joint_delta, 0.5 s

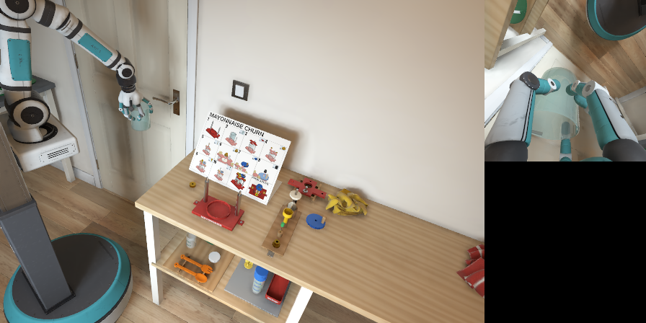R joints 6 2 133 11 36 -110, 465 -11 1056, 17 10 -98, -11 99 8, 66, tips 0 -26 144, 14 -4 146, 17 13 143, -43 61 147, -73 -23 147. Torso joints 746. Base. Camera -184 -1180 1815, 63 49 -60, 68 -73 12

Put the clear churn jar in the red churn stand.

R643490470494539492485t499510495i483502490m480498492r516472500l529514500 B500500500
